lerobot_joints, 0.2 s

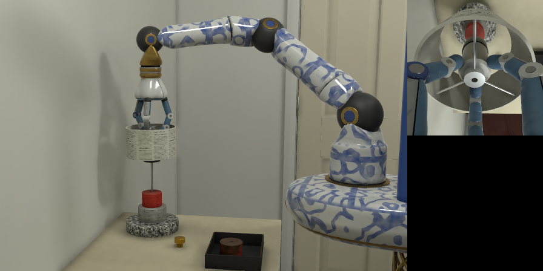R joints 25 50 59 69 -42 83 -133, 612 53 284, 0 0 -100, -95 31 0, 37, tips 0 -26 146, 22 13 146, -25 15 146. Torso joints 566. Base. Camera -10 1356 489, 33 -93 -15, -94 -34 0
{"j1.pos": 24.7, "j2.pos": 49.9, "j3.pos": 59.4, "j4.pos": 68.6, "j5.pos": -41.6, "j6.pos": 82.9, "j7.pos": -132.8, "grip.pos": 26, "thumb_x.pos": 0.0, "thumb_y.pos": -25.9, "thumb_z.pos": 146.3, "index_x.pos": 21.7, "index_y.pos": 12.9, "index_z.pos": 145.7, "middle_x.pos": -24.7, "middle_y.pos": 15.0, "middle_z.pos": 146.1, "t1.pos": 566.4, "forward.pos": 0.0, "left.pos": 0.0, "turn_left.pos": 0.0}

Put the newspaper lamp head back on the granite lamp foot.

{"j1.pos": 24.9, "j2.pos": 50.8, "j3.pos": 58.6, "j4.pos": 70.7, "j5.pos": -42.3, "j6.pos": 80.2, "j7.pos": -132.1, "grip.pos": 16, "thumb_x.pos": 0.0, "thumb_y.pos": -4.6, "thumb_z.pos": 136.6, "index_x.pos": -2.7, "index_y.pos": -0.8, "index_z.pos": 131.7, "middle_x.pos": 2.3, "middle_y.pos": -1.1, "middle_z.pos": 131.4, "t1.pos": 566.4, "forward.pos": 0.0, "left.pos": 0.0, "turn_left.pos": 0.0}
